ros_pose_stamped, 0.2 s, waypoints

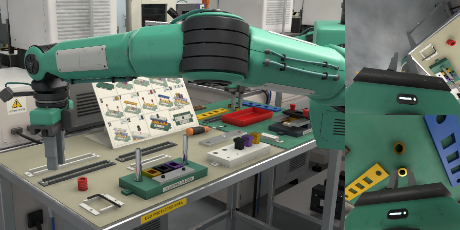R 441 -761 19, 0 1 -100, -79 -61 0, 24. L 652 453 180, -1 1 -100, 12 -99 -1, 24. Base. Camera 181 1216 522, 27 -93 -27, -96 -28 1
right_pose: {position: {x: 0.4415, y: -0.7614, z: 0.0192}, orientation: {x: -0.897, y: 0.441, z: 0.002, w: 0.003}}
right_gripper: {position: 0.0241}
left_pose: {position: {x: 0.6522, y: 0.4529, z: 0.1795}, orientation: {x: -0.998, y: -0.060, z: 0.006, w: 0.004}}
left_gripper: {position: 0.0243}
base: {forward: 0.0000, left: 0.0000, turn_left: 0.000}

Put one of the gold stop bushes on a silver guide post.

right_pose: {position: {x: 0.4412, y: -0.7614, z: 0.0337}, orientation: {x: -0.897, y: 0.441, z: 0.001, w: 0.002}}
right_gripper: {position: 0.0014}
